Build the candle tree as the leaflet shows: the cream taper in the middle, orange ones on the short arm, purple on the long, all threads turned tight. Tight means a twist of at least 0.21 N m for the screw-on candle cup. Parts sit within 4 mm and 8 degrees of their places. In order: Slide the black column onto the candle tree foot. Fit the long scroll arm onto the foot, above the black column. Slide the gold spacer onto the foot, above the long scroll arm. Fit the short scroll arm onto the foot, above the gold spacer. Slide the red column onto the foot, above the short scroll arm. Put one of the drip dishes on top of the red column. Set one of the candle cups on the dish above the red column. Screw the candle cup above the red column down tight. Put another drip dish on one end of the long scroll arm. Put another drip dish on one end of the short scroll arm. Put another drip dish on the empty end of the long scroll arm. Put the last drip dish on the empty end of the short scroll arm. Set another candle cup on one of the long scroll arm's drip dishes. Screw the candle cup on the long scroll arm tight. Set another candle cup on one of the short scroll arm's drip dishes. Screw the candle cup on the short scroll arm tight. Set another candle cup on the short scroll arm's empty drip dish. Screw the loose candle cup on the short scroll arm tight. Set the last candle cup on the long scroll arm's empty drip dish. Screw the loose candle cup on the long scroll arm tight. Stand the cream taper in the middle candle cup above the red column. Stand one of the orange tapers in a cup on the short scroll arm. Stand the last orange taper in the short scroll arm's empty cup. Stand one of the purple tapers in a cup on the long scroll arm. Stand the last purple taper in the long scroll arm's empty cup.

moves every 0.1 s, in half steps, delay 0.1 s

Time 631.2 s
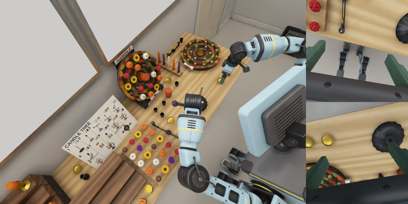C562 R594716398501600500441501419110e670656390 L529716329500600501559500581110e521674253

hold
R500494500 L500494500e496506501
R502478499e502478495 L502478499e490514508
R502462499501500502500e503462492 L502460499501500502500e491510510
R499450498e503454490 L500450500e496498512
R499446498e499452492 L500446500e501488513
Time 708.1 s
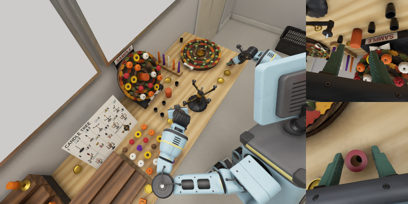C562 R634774475470587540580500560052e701720395 L512730354492577564401500488045e491697246

R501500502500500500460
R500500500501500502460
R500500500500500500460
R500500500500500500469
hold
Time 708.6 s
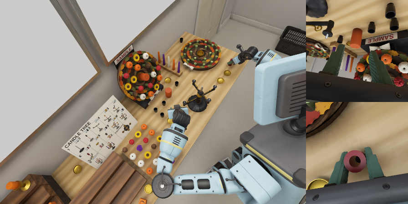C562 R634775475470586540580500560029e701720395 L512730354492577564401500488045e491697246

hold
R499484498
R496466495e508480503
R483456479500498500500
R468454457500496500500
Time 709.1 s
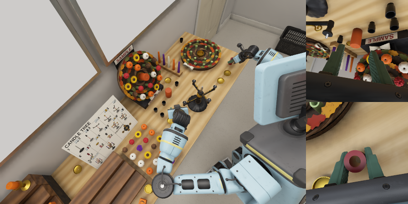C562 R633769474470586541580500560029e702718395 L512730354492577564401500488045e491696246

R451452435499494498500
R441444424497492499500
R436444418498492501500
R435444416500494500500
R435444416500492500500
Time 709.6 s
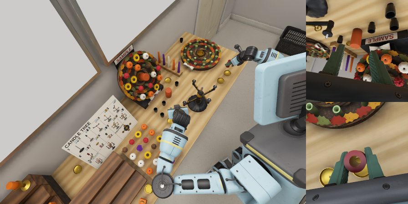C562 R619755454468586539577500564029e704714395 L512730354492577564401500488045e491696246

R433444417498492501500
R436444418497492499500
R435444416499492498500
R435444416500492500500e449480513
R436444418500494500500e445476513
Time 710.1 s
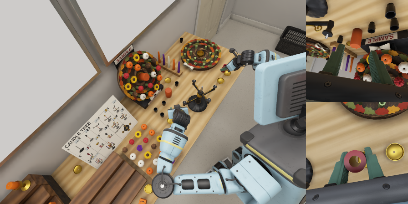C562 R601739431465587536572500570029e695712398 L512730354492577564401500488045e491696246

R435442416500494500500
R435444416499492498500
R435444416498492501500
R435444416498492501500
R436444418500492500500
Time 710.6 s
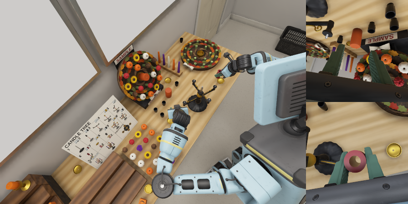C562 R583723408463587533567500574029e677705401 L512730354492577564401500488045e491696246

R438444419500492500500
R444450427500494500500
R453458439500496500500e441456486
R468472457500496500500e467456492
R482482475e483468496
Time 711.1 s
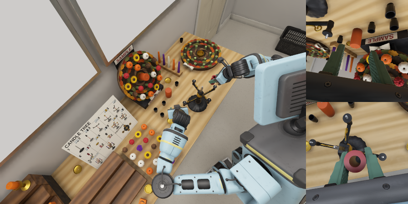C562 R568710388461587532563500578029e656695398 L512730354492577564401500488045e491696246

R492492490
hold
R500500500
hold
hold
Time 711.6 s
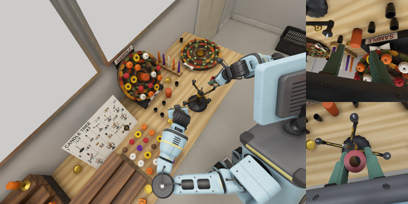C562 R567709385461587531562500578029e654691397 L512730354492577564401500488045e491697246

hold
R487502501
R470506501
R454510498
R446514499
R457512500
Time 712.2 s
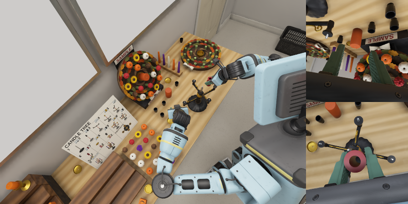C562 R561710386461587531562500578029e649691395 L512730354492577564401500488045e491697246

R474510499
hold
R498502501
hold
hold
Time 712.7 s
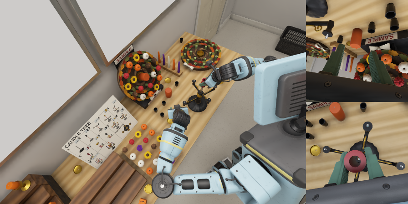C562 R554712386461587531562500578029e644691393 L512730354492577564401500488045e491697246

R499504498
R501510497
R501516497
R500520500
R500522500
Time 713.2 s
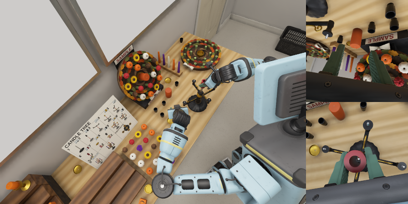C562 R554716385461587531562500578029e645693393 L512730354492577564401500488045e491697246

R500526500
R500536500
R500550500
R500552500
R500542500
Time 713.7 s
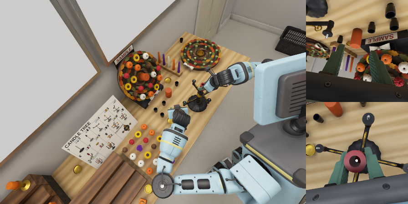C562 R554725385461587531562500578029e646698393 L512730354492577564401500488045e491697246

R500528500
R500518500
R502512499
hold
hold
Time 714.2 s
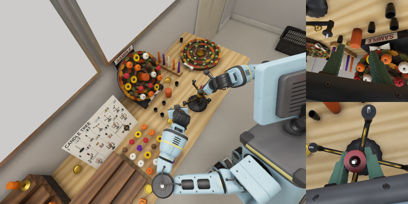C562 R555731385460586531562500578029e647702394 L512730354492577564401500488045e491697246

hold
R500502500499500498518
hold
hold
hold
R503490497
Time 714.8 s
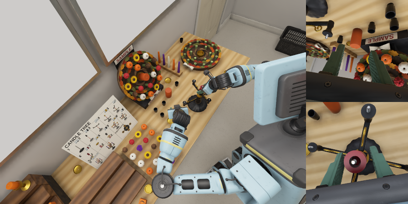C562 R555732385461587531562500578047e647702393 L512730354492577564401500488045e491697246

R510474492
R509458495500502500500
R498444505500506500500
R488438518500512500503
R481440529499516498500
